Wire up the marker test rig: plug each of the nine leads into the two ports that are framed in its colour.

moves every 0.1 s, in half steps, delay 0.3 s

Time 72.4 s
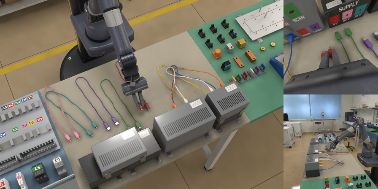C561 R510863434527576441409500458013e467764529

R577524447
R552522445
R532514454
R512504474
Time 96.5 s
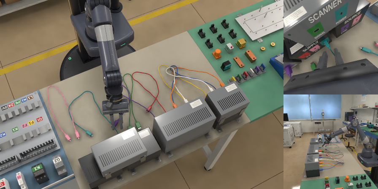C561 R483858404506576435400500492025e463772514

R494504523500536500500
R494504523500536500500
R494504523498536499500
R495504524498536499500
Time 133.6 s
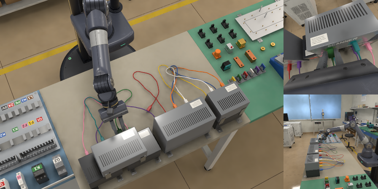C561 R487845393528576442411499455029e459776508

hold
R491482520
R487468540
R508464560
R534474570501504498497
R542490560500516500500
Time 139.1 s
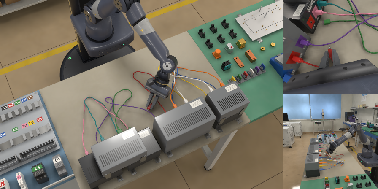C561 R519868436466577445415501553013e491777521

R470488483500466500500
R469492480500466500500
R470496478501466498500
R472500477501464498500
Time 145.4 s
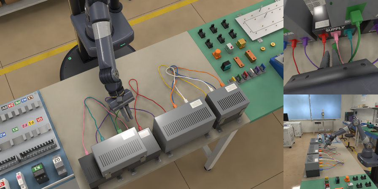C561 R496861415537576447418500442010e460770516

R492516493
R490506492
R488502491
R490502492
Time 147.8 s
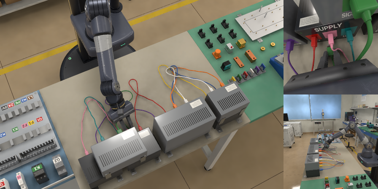C561 R496872407536576447418499443020e462778506

R544432544502510501500
R567450550500510500500
R581460551499510502500
R584464544500512500500
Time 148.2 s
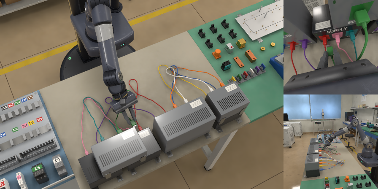C561 R500860414535576446417499445020e462770516

R584466527502510501500
R583466507500508500500
R562476487
R539486474
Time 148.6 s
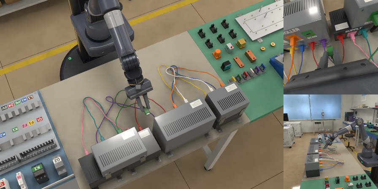C561 R516850424530577443412499452020e468766526

R516492480
hold
hold
hold
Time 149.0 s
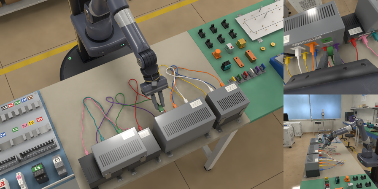C561 R531845423528577442411499455020e474768525

hold
hold
R503498499
R507498498
R506498496
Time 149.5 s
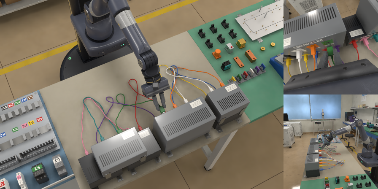C561 R531845422528577442411499455020e475768524

R504498495
R502498494
R502498494
R503498492
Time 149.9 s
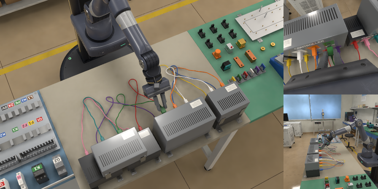C561 R532845421528577442411499455020e475769524

R503498492
hold
hold
R504498489
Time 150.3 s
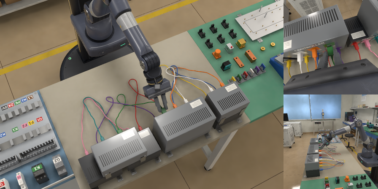C561 R533845420528577443411499455020e476770522

R506498483
R510498478
R512498474
R512500474
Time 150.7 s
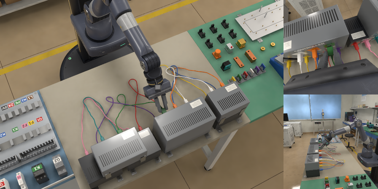C561 R533844420528578443411499455020e476770522

R506498483
R503498492
R497498503
R496498505
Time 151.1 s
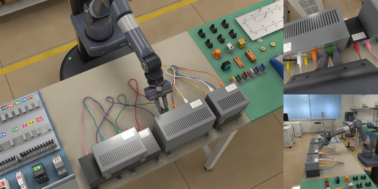C561 R534845418527578444411499455020e477772520

hold
hold
R497498503500500500511
hold
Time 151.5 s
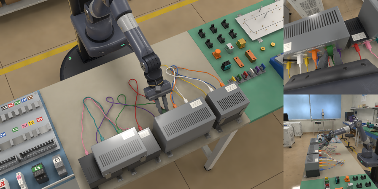C561 R534845418529577442411499455020e477771521

hold
hold
R499498502
hold
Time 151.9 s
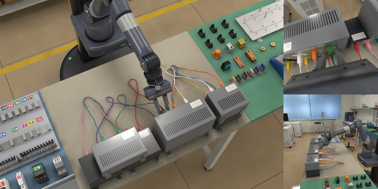C561 R534845419529577442411499455031e476771521

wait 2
R489484517
R476470530500500500497
R453466519
R432476494501500498497
R422500474
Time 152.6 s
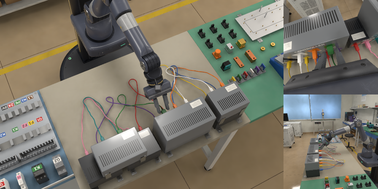C561 R533844420528577442411499455031e476770523

R423526461
R423544455
R426550458
R427554460
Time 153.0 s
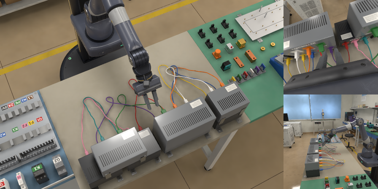C561 R520839419529576442411500455027e469766526

R433550463501502498500
R447540470
R463526480498500499500
R480512491
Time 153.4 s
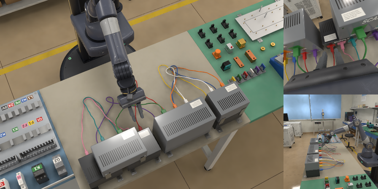C561 R504850410529576442411500455027e465770518

hold
hold
hold
R506510485
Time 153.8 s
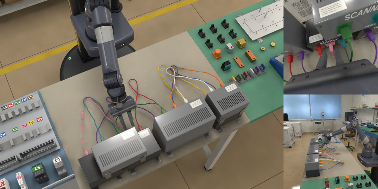C561 R495857404530576442411501455027e462773512

R512522468
R511530470
R507526481499500502500
R503516491
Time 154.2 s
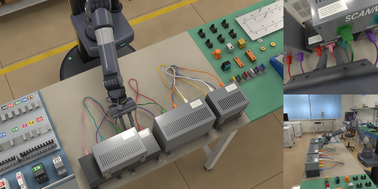C561 R496859402529576442411500455027e463774511

hold
hold
R499496502500500500474
R499498502
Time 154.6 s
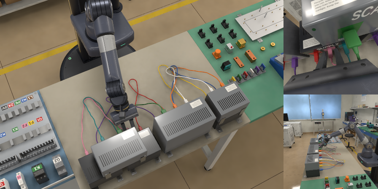C561 R498864398529576442411500455027e464779505

hold
hold
hold
hold
hold
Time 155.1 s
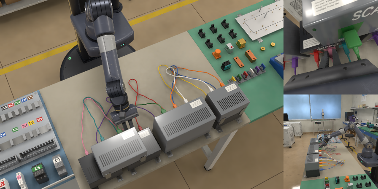C561 R498863398529576442411500455014e464779505

hold
R501498496
R503496491
R508496484
R509498480
R509498480
R507498481
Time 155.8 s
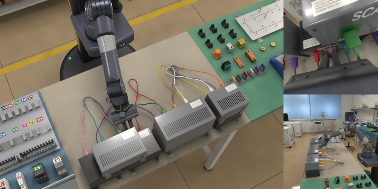C561 R498863398528577443411500455013e464779505

R503498491
R497498501
R497498503
hold
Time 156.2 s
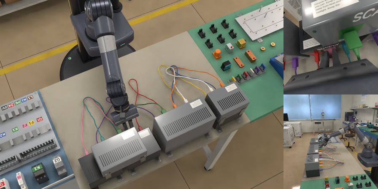C561 R498863398528578444411500455013e465780505

hold
hold
hold
R497496503
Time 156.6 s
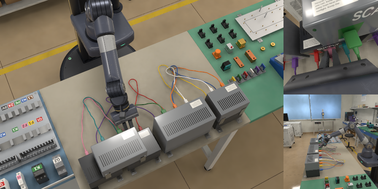C561 R498863398529576442411500455013e464779505

hold
hold
R497496503500500500512
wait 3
R499500502
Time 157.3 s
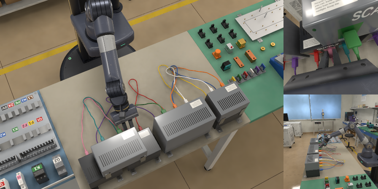C561 R498863398529576442411500455021e464779505

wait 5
R502498501
hold
hold
hold
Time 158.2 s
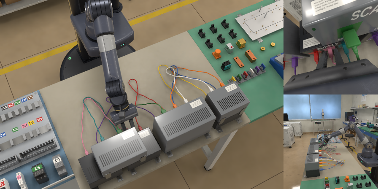C561 R498863398529576442411500455025e464779506

R491484518
R484466537
R481450557
R481442570500500500509
R484436577
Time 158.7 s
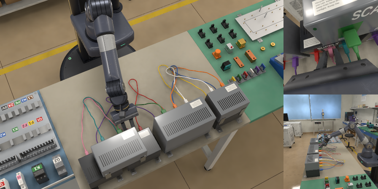C561 R497862399529576442411500455025e464778507

R487436581500500500540
R489438581500500500540
R489436581502500501540
R489436581502500501540
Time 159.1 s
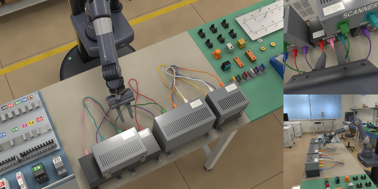C561 R493850413529576442411499455034e460767522

R491440576500500500540
R493448566500500500540
R494460551
R496478528
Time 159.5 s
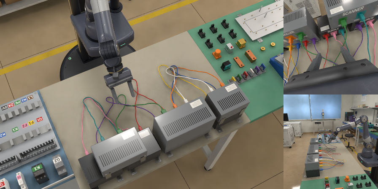C561 R491836431529576442411499455070e456758541

hold
hold
R498500499
hold
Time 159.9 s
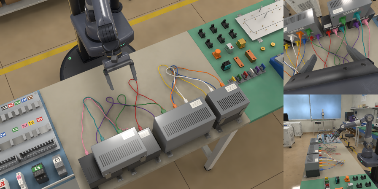C561 R490827442529576442411499455106e453756554

hold
hold
hold
hold
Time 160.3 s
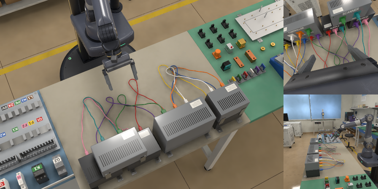C561 R490827442529576442411499455110e453756554

hold
hold
hold
R499500502
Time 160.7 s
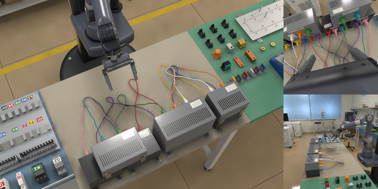C561 R490827442529576442411499455110e453756554

hold
